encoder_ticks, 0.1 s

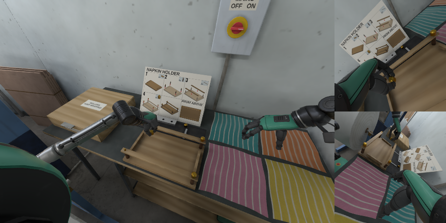R joints 48 31 -30 75 78 -89 -63, 533 -180 169, 1 0 -100, 9 100 0, 96, tips 15 -12 123, 21 106 124, 4 106 125, -13 107 122, -28 104 102. L joints 6 53 -15 122 34 -69 33, 451 262 132, 1 -1 -100, -100 6 -1, 12, tips 15 -33 124, 24 -60 125, 6 -61 125, -10 -43 56, -22 -42 51. Torso joints 336. Base. Head 22 38. Camera 99 32 602, 70 30 -65, 37 -93 -2
2593,2406,1704,2906,2940,1034,1329,96,15,-12,123,21,106,124,4,106,125,-13,107,122,-28,104,102,2120,2647,1880,3432,2439,1265,2418,12,15,-33,124,24,-60,125,6,-61,125,-10,-43,56,-22,-42,51,336,0,0,2048,2298,2480

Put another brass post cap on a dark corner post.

2593,2406,1704,2906,2939,1034,1329,96,15,-12,123,21,106,124,4,106,125,-13,107,122,-28,104,102,1981,2719,1983,3488,2465,1308,2442,0,16,-40,122,23,-56,124,6,-57,123,-10,-43,56,-21,-42,51,336,0,0,2048,2300,2478
